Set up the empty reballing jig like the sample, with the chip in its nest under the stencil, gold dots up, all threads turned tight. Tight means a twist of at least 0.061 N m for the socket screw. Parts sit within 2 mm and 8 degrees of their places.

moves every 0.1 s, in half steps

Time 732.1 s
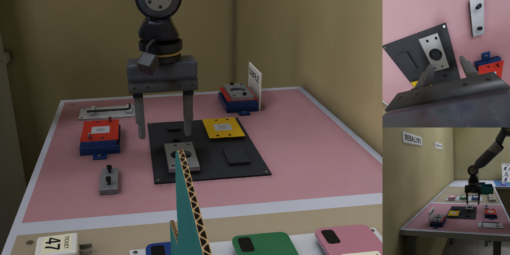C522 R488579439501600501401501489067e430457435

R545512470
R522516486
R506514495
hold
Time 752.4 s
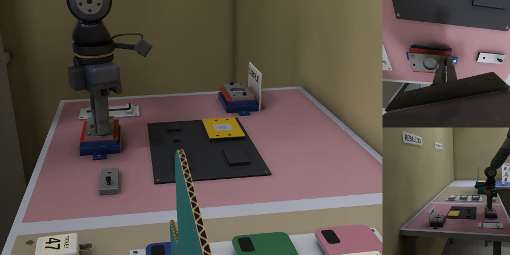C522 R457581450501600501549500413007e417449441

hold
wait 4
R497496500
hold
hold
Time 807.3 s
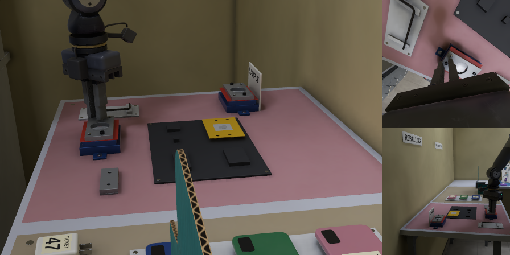C522 R452582470502600501587499451015e414449451

R499498498498382501500
R500498500500382500500
R500500500500382500500
R499500498500382500500
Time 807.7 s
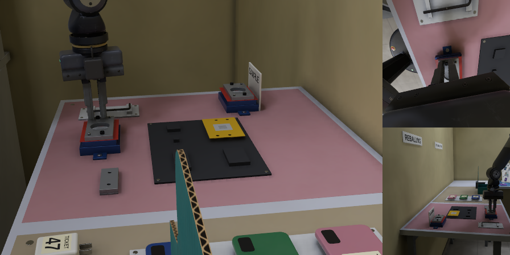C522 R452582470501600501593499538013e414449451

R499498498500382500500
R499498498500384500500
R499500498500382500500
R499500498500382500500
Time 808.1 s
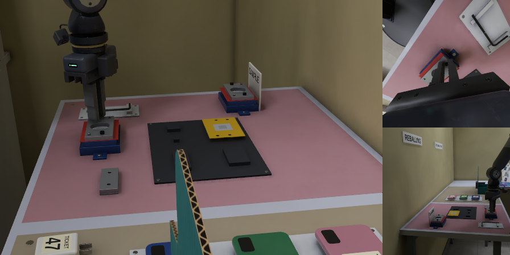C522 R452582470501600501528499596013e414449451

R500500500499382498500
R502498499499380498500
R499498498500382500500
R499500498500384500500
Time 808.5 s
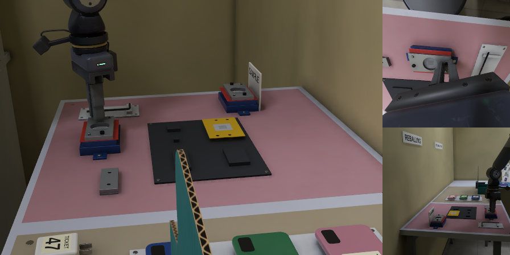C522 R452581470501600501443500582013e414449451

R499500498499382498500
R500500500499382498500
R500498500500384500500
R500498500498384501500
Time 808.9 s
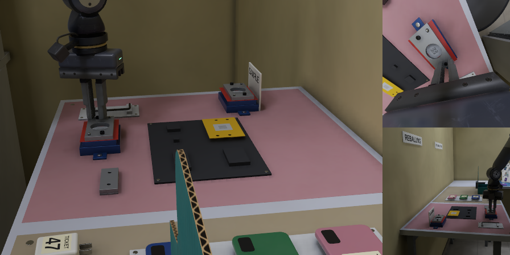C522 R452582470501600501400501507013e414449451

R500498497499380498500
R499500498499380498500
R499500498500384500500
R500500500500382500500
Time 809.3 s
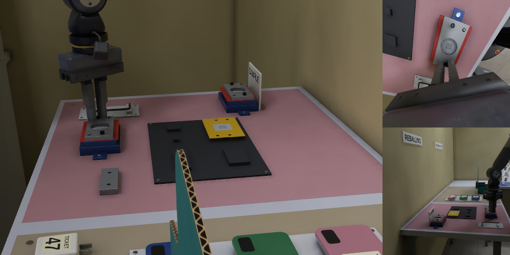C522 R452582470501600501433501426013e414449451

R499500498500400500488
R499498498500482500500
R499498498500570500500
R500498497500610500500
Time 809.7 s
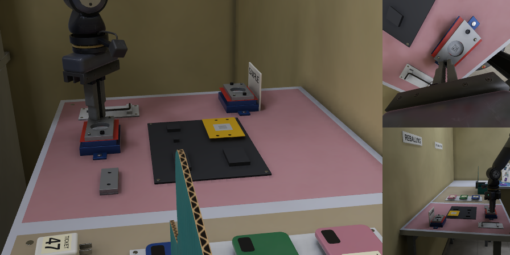C522 R452582470501600501445501416008e414449451

R499498498500618500500
R499498498500620500500
R499500498500618500500
R498500497501618502500
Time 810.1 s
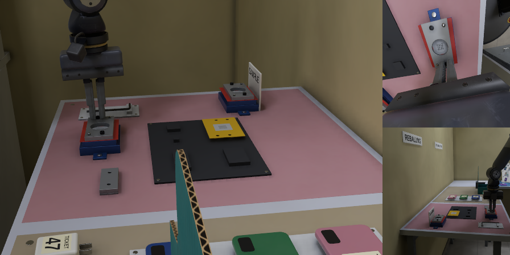C522 R452582470501600501401502490007e414449451

R498500497501620502500
R499500498500618500500
R497500500500618500500
R500500500502618499500
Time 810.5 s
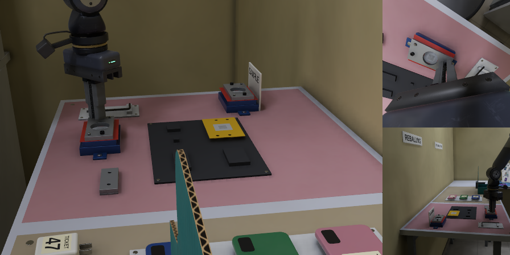C522 R452582470501600500430501572007e414449451

R499500498503618500500
R500500500503620500500
R500500500500620500500
R499500498500616500500
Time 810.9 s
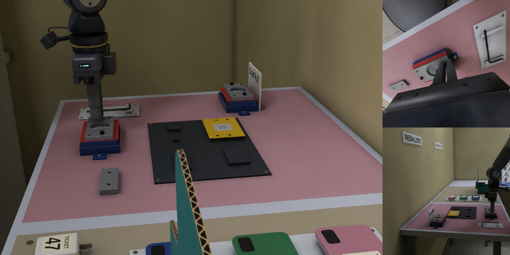C522 R452582470501600501513499599007e414449451

R499500498501618502500
R500500497501620502500
R500500497500620500500
R498500497500620500500
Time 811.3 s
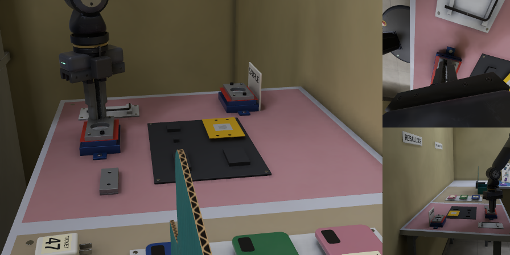C522 R452582470501600501585499553007e414449451

R497500500502620499500
R499500498502616499500
R499500498500618500500
R499500498501620502500
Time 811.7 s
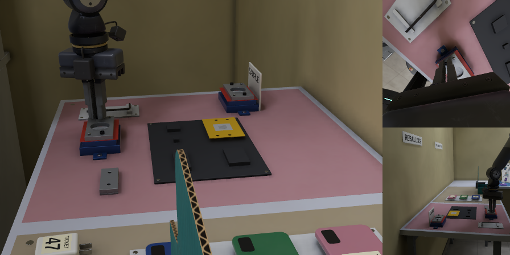C522 R452582470501600501594499466007e414449451

R497500500501610502500
R499500498500570500500
R499500498500524500500
hold
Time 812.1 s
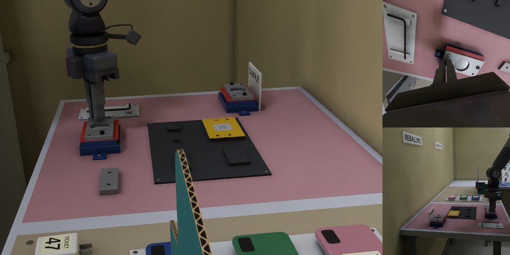C522 R452582470501600501564500424006e414449451

hold
R499500498500500500510
R499500498500500500509
hold
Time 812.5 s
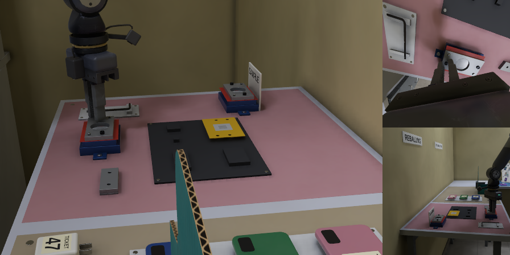C522 R452582470501600501564500423017e414449451

hold
R500490500
R500476500
R495460496500500500540
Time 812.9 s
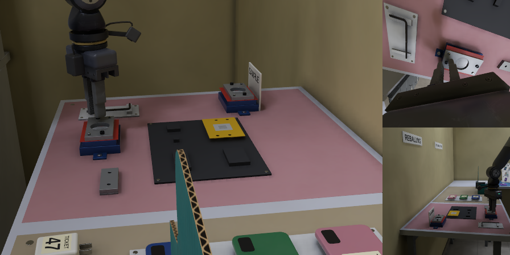C522 R452579470501600501564500423015e412448450

R488446494500500500540
R479438489500500500540
R473434485500500500540
R475442487
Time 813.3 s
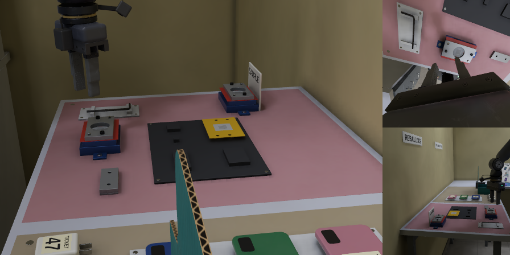C522 R448566468501600501564500423048e399442444

R481460489
R489478493500500500500
R496492498
R500498500
